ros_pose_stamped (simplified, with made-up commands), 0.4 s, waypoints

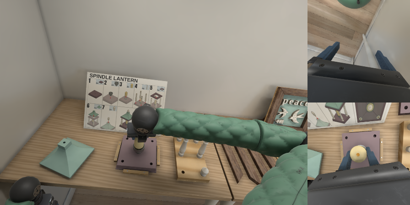R 576 -262 985, 42 0 -91, 0 -100 0, 43. L 428 150 677, 0 0 -100, 0 100 0, 110. Camera 108 -199 1528, 79 -17 -59, -13 -98 12
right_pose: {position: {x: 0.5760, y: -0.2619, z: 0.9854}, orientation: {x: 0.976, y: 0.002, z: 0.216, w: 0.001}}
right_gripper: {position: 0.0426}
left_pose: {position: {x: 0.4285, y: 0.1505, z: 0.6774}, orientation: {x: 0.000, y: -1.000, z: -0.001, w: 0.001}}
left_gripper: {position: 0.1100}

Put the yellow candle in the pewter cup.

right_pose: {position: {x: 0.5757, y: -0.2622, z: 0.9678}, orientation: {x: 0.976, y: 0.002, z: 0.216, w: 0.000}}
right_gripper: {position: 0.0327}
left_pose: {position: {x: 0.4285, y: 0.1503, z: 0.6774}, orientation: {x: 0.000, y: -1.000, z: -0.001, w: 0.000}}
